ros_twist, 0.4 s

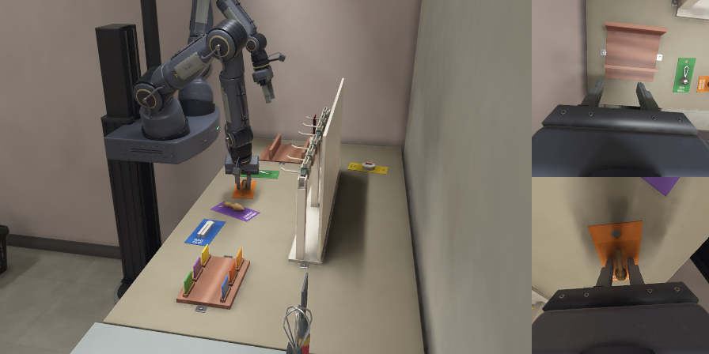R 331 -146 19, -5 34 -94, -99 -16 0, 25. L 336 280 222, 26 0 -97, 0 -100 0, 59. Base. Camera 732 -1627 717, -20 90 -40, 98 21 0

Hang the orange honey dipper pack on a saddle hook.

right_twist: {linear: {x: -0.001, y: 0.002, z: -0.002}, angular: {x: 0.00, y: 0.00, z: 0.00}}
right_gripper: {position: 0.019}
left_twist: {linear: {x: 0.000, y: 0.000, z: 0.000}, angular: {x: 0.00, y: 0.00, z: 0.00}}
left_gripper: {position: 0.059}
cmd_vel: {linear: {x: 0.000, y: 0.000}, angular: {z: 0.000}}
